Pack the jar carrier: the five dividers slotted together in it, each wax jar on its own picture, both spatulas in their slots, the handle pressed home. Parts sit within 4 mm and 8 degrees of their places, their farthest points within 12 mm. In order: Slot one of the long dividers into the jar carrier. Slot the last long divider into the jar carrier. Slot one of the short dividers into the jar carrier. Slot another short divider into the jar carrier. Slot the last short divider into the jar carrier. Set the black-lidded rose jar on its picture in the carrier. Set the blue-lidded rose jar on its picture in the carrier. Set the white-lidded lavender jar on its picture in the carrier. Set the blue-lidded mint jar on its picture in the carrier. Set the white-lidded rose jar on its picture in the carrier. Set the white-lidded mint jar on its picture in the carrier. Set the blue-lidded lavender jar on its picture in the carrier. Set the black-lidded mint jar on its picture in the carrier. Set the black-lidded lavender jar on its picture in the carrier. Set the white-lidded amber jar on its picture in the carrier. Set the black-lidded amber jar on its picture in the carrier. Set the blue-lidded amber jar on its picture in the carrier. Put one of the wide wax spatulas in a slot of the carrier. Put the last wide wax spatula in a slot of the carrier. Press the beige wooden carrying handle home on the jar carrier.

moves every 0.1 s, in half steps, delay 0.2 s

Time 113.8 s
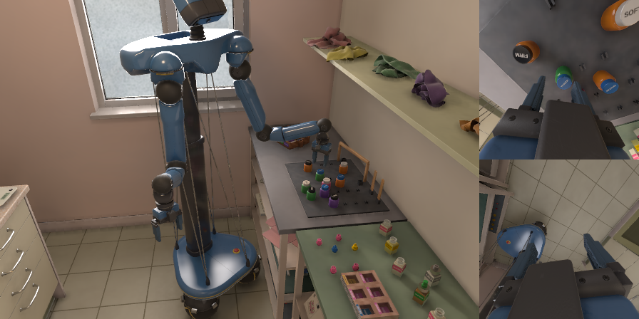C531 R420744520500600493429495429094e420714599 L603751661499600501580501440054e527708680

L502506494
hold
hold
hold
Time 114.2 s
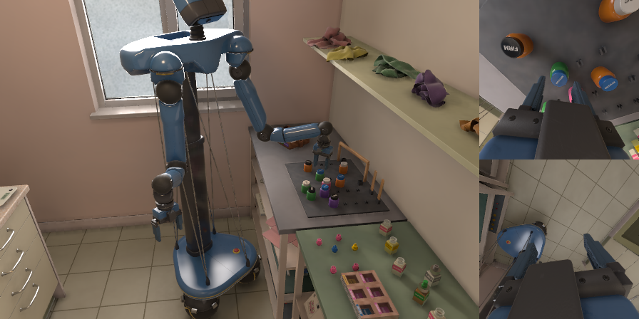C531 R420744520500600493429495429094e420714599 L604752658500600500580500440054e528708678

hold
L500510500
L500522500
L500528500
L500530500
L501526498
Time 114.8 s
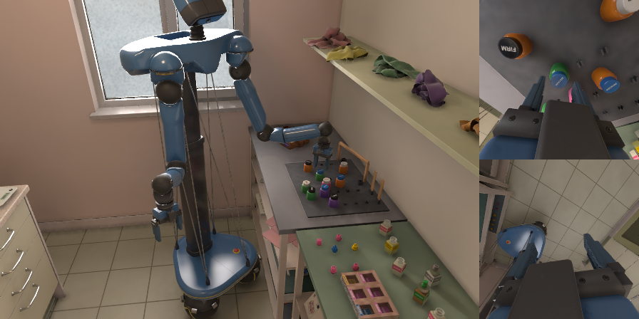C531 R420744520500600493429495429094e420714599 L604755658500600500580500440054e528708678

L498518499
L500508500
hold
hold
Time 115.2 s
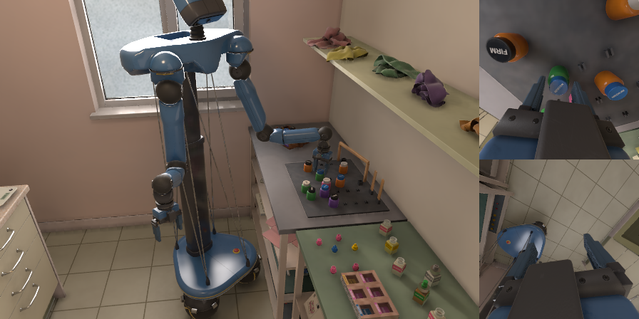C531 R420744520500600493429495429094e420714599 L604760657500600500580500440054e528708678

L500498500500500500460
L500498500500500500460
L500500500500500500460
hold
L500500500500500500460
